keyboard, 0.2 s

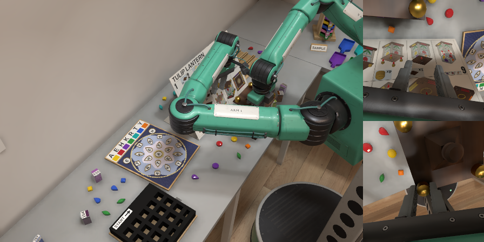R 296 994 997, 11 99 13, 69 -17 70, 22. L 142 990 1111, -10 99 -13, -70 -16 -69, 40. Base. Camera 1176, -1 73 68, 100 1 0

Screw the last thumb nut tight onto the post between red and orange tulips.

R> a5 s13 i3 e5 l4 x22 L> d3 r1 w4 k3 q2 j3
